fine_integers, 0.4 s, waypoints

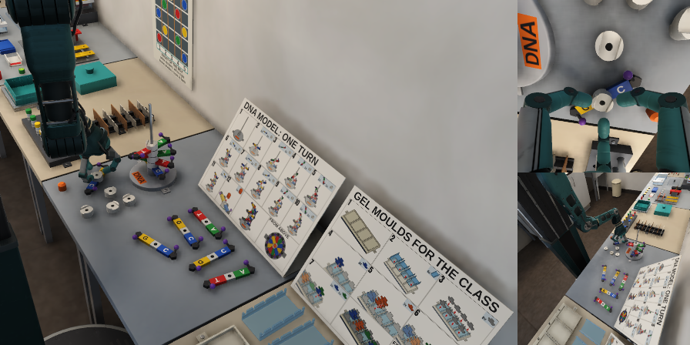R 219 293 27, 1 1 -100, -96 29 0, 40, tips 0 -28 137, 25 15 137, -25 14 137. Base. Camera -137 -939 1016, 49 63 -61, 83 -56 8
21861,29333,2660,-18680,25122,81,4046,0,-2766,13666,2515,1452,13690,-2503,1445,13684,0,0,0

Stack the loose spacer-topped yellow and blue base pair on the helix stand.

19204,26301,3160,-21794,22605,28,3334,0,-2558,13487,2036,1156,13447,-2023,1149,13440,24,0,0
